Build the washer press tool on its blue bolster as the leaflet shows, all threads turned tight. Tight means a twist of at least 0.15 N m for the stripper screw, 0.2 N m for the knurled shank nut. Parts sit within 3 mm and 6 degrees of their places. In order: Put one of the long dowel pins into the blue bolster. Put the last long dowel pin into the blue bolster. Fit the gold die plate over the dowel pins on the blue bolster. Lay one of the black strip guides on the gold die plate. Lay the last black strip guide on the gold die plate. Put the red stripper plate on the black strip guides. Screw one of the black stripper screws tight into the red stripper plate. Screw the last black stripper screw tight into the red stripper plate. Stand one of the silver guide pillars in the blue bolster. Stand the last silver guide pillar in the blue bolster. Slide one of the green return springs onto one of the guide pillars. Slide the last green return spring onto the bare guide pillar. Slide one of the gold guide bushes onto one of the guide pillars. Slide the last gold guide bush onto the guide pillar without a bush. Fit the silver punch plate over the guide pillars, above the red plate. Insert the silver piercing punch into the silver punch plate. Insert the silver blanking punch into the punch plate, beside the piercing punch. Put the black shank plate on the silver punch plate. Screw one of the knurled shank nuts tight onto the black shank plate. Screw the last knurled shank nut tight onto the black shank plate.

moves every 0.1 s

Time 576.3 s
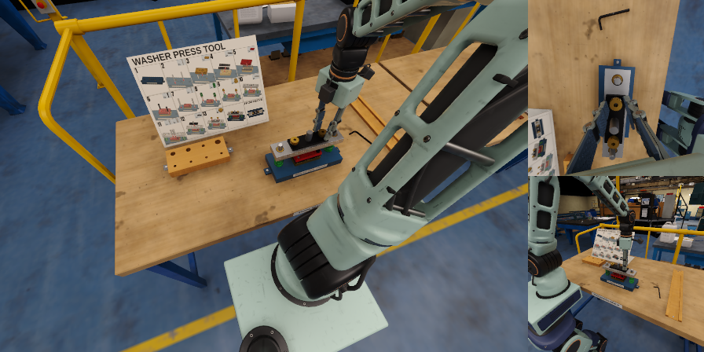C557 R545620368499600499570500428034e551504294

R500500500500447499500e520507498
R500500500500447500500
R501500500500447501500
R500500500500447500500e525512498
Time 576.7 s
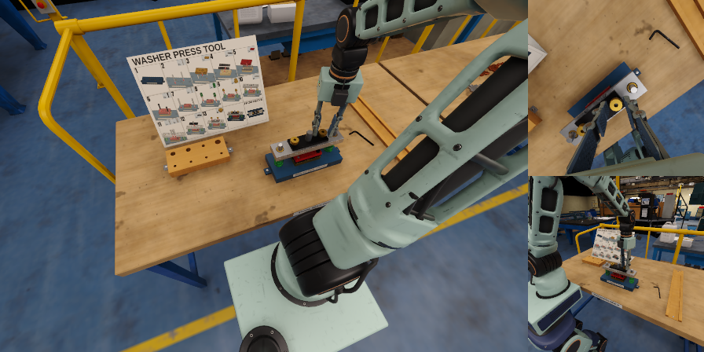C557 R546620368500600499600500501034e560508293

R500501500501447500500
R500501500501447500500
R500500500500447500500e528517500
R500500500500447499500
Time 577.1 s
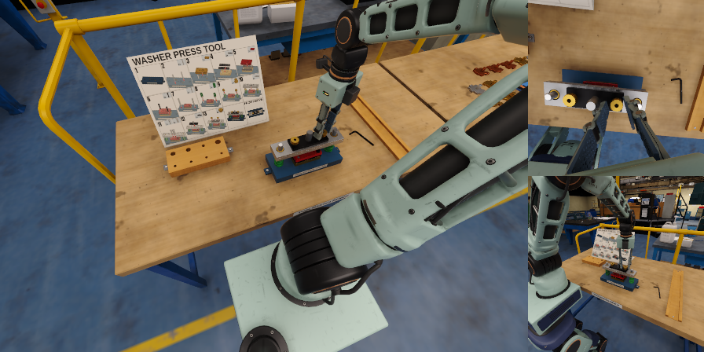C557 R546620368500600500569500573034e572514293

R501501500500448500500e527521502
R500501500500447500500
R500500500500447500500e526525502
R499500500500446500500
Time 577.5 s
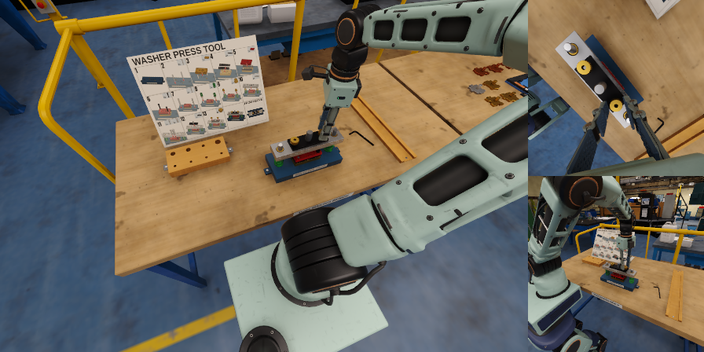C557 R546620368499600500495500600034e583524294

R500500500501446500500
R500501500501447500500e520524504
R500501499500448500500
R500501500500447499500e517526507
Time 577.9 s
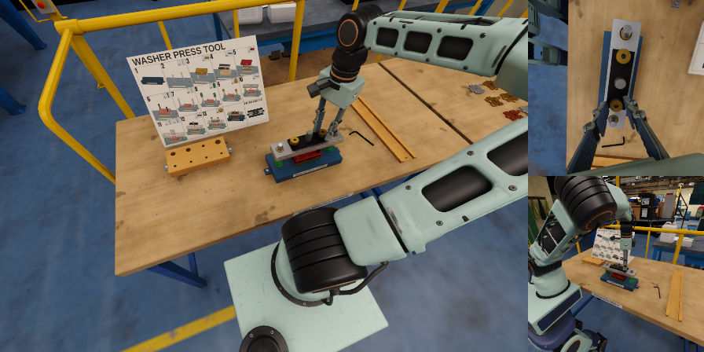C557 R546621368499600500425499566034e592535295

R500500501501447499500
R499500500500446500500
R500500500500446500500
R500501500500448500500e511525507
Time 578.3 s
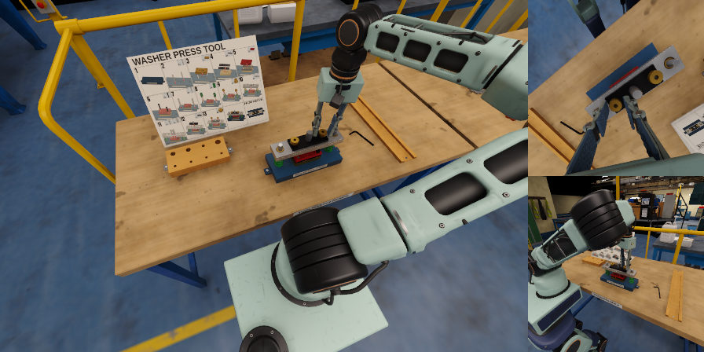C557 R546620369499600500400499491034e598545298

R500501500500448500482
R500500500500458500500
R499500500500470500500e509529508
R499500500500483500500e508529509
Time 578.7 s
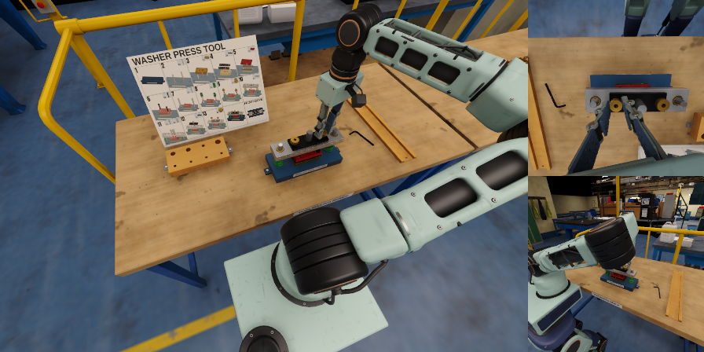C557 R546620369499600500420499440026e602555301

hold
hold
hold
R499500500500515500500
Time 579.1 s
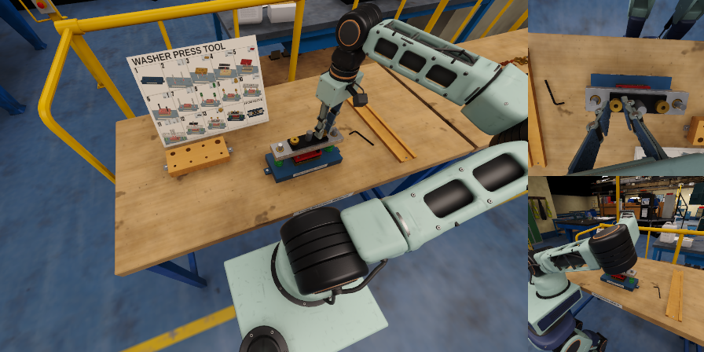C557 R546620369499600500420499441025e602559302

R499500499500531500500
R499500499500542500500e497485494
R499500500500549500500
R499500500500554500500
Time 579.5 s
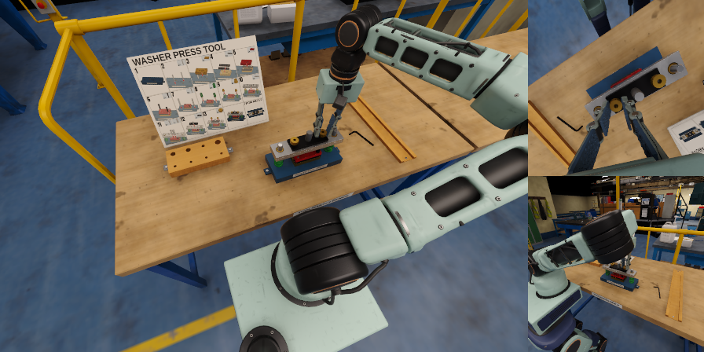C557 R546621369499600500400499503025e601552300

R499500500500553500500e492479494
R499500500499553500500
R500500500499554500500
R500500499499554500500e488477494
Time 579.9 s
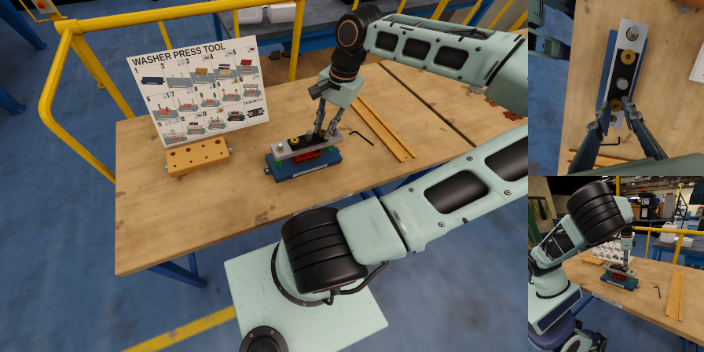C557 R546621369499600500433499574025e597542297

R500500499500553499500
R499500500499553499500
R499499500499553500500e483476498
R500499499499554500500
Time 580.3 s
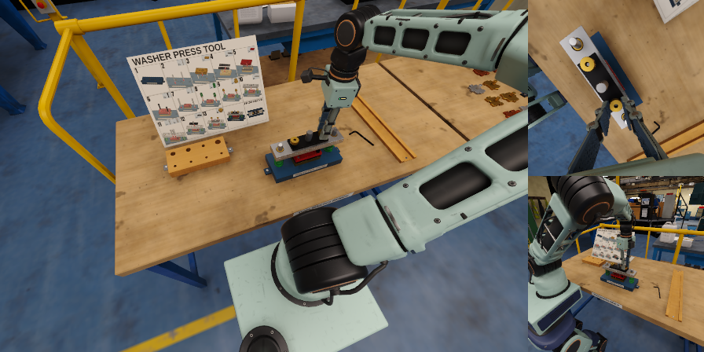C557 R546621369500600500506500600025e590532295

R500499499499554500500e480477497
R500499499499553500500
R500499499499553500500e477478499
R499499499499554500500
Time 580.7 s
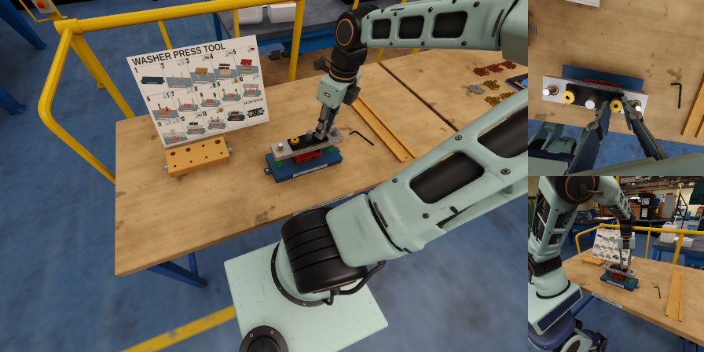C557 R546621368500600500577500564025e581521293

R499499499499553500500e475480500
R499499499499553500500
R499499499499553500500
R499499499499553500500e475484501
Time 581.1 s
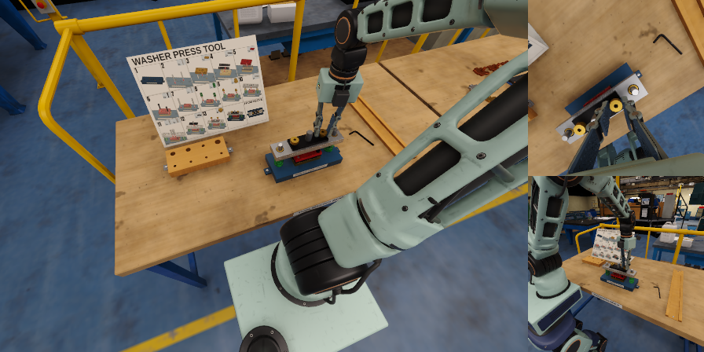C557 R546621368500600499599500490025e569512293

R499499499499553500500
R499499499499553500500e476488501
R499499499500553500500
R499499499500554500500e478490501
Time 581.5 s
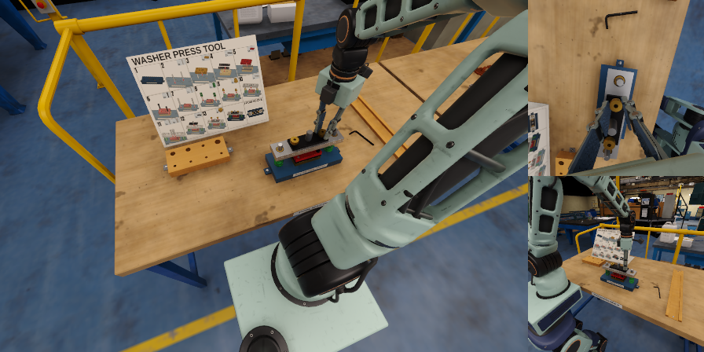C557 R546621368499600499561500421025e558507294

R499499499499554500500
R499499499499553500500
R499499499499553500500e483494501
R499499499499553500500
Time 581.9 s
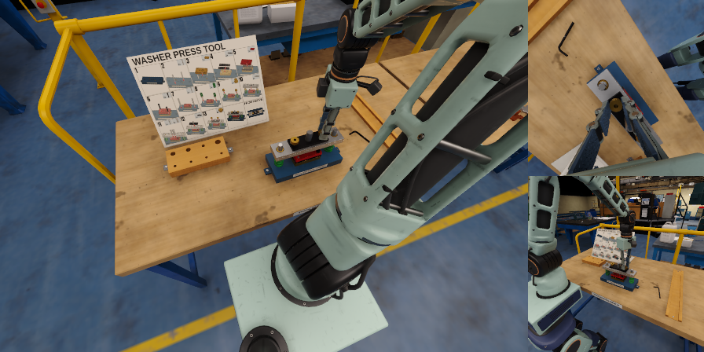C557 R546621368499600500486500401025e550504294

R499499499499554500500
R499499499499552500500e489497501
R499499499499553500500
R499499499499553501500
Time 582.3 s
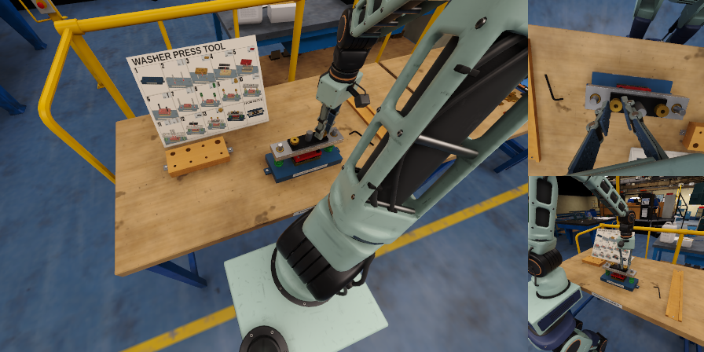C557 R546621368499600500420499440026e544502295

R500500500500500500500
hold
R500500499
hold
hold
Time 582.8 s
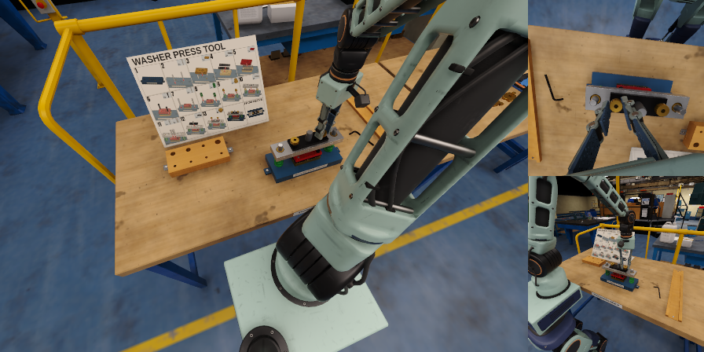C557 R546621368499600500426499433025e543502295

R499500499500501500500
R499500499500512500500e501500500
R499500500500522500500
R500500500500518500500
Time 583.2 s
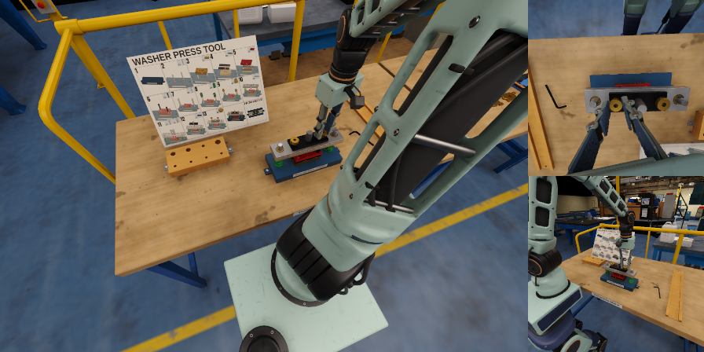C557 R546621368499600500415500448026e543502295

hold
hold
R500500499500501500510
R500500499500501500509
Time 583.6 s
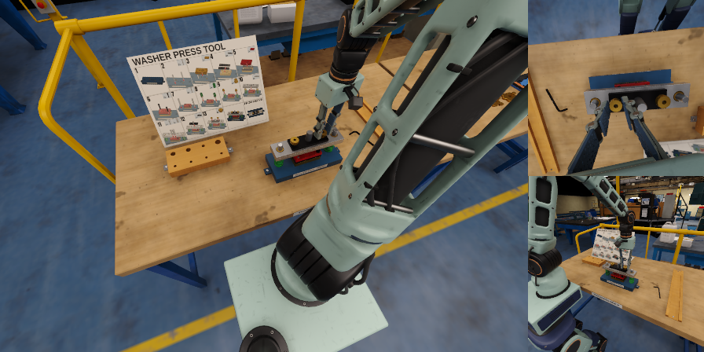C557 R546621368499600500413499450032e543502295

hold
hold
hold
hold
R500494500
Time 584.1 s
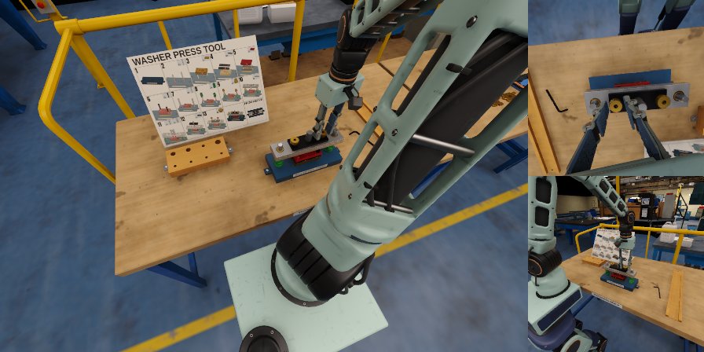C557 R546621368499600500413500451035e543502295

R500486500
R500473500
R500463498500500500535
R503458491
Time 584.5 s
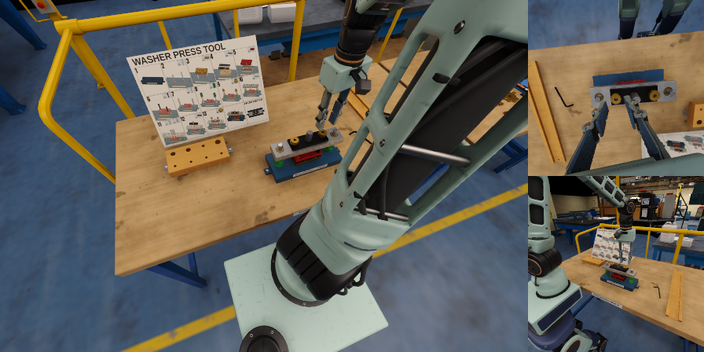C557 R546608367500600501413500451042e538500290

R505458484
R507466480499500500500
R507474480
R507484483
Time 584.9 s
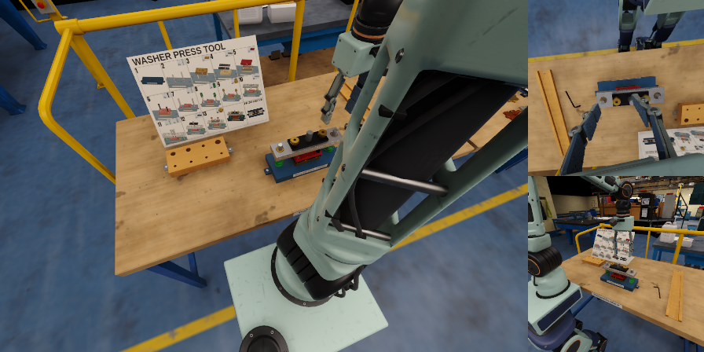C557 R549594359500600501413500451070e526497280

R505492486
R503499492
R501502498
hold
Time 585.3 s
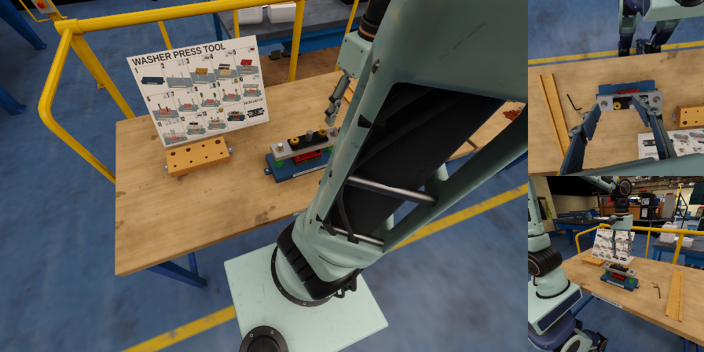C557 R550594356499600500413500451070e523496277

R500501500
hold
hold
hold
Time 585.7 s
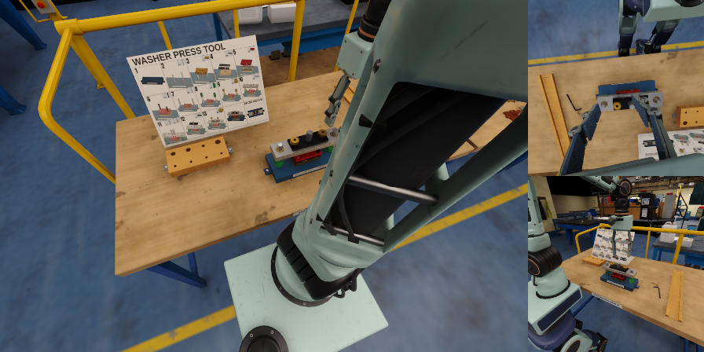C557 R550594356500600500413500451070e523496277

hold
hold
hold
hold
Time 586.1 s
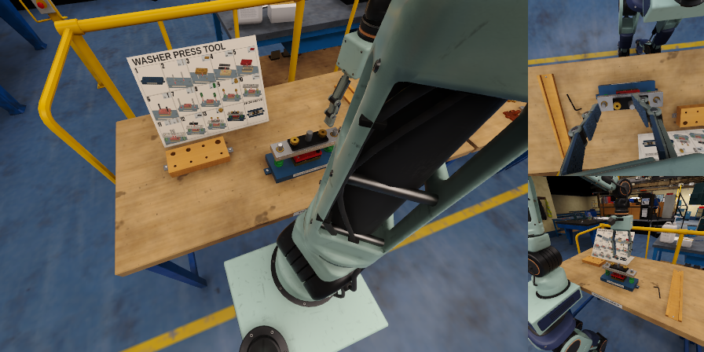C557 R550594356500600500413500451070e523496277

hold
hold
hold
hold
